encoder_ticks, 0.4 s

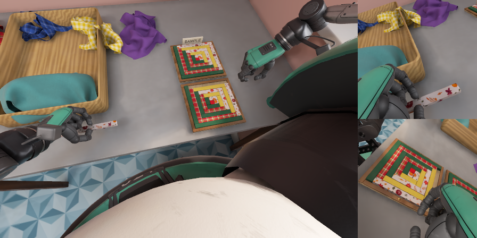R joints 42 108 -68 108 135 -57 -90, 283 -438 62, -14 -5 -99, 31 94 -10, 9, tips 17 30 107, 17 65 108, 6 43 74, -10 40 66, -21 39 59. L joints 39 75 -65 140 33 -46 72, 349 109 57, -10 -36 -93, -98 21 2, 4, tips 18 -33 106, 18 -59 108, 7 -45 62, -10 -42 56, -22 -41 51. Torso joints 245. Base. Head -27 61. Camera 108 -30 493, 32 -23 -92, -46 -89 6
2530,3277,1275,3273,3580,1396,1027,9,17,30,107,17,65,108,6,43,74,-10,40,66,-21,39,59,2491,2896,1311,3644,2426,1528,2863,4,18,-33,106,18,-59,108,7,-45,62,-10,-42,56,-22,-41,51,245,0,0,2048,1736,2738

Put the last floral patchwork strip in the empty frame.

2530,3277,1274,3273,3581,1395,1026,10,17,29,107,17,65,108,6,43,74,-10,40,66,-22,39,59,2497,2558,1264,3594,2275,1269,2922,0,18,-39,103,19,-53,105,7,-45,62,-10,-42,56,-21,-40,52,245,0,0,2048,1736,2737
